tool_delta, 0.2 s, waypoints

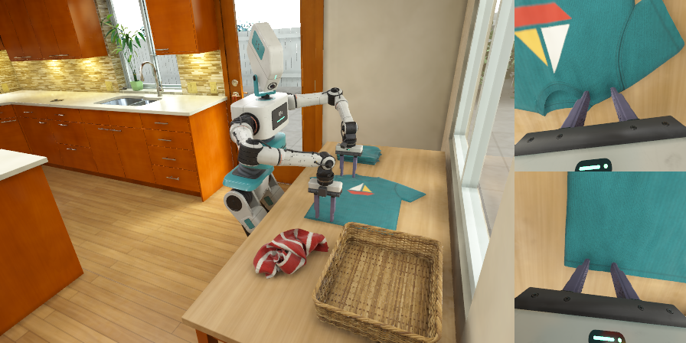R 229 760 1136, 0 100 0, 90 0 -45, 51. L 429 763 1531, 0 100 0, -90 0 44, 51. Base. Camera 1558, -3 42 91, 100 8 0

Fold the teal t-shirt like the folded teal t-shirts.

R500500501501500500500 L500500504500500500501 B499500500
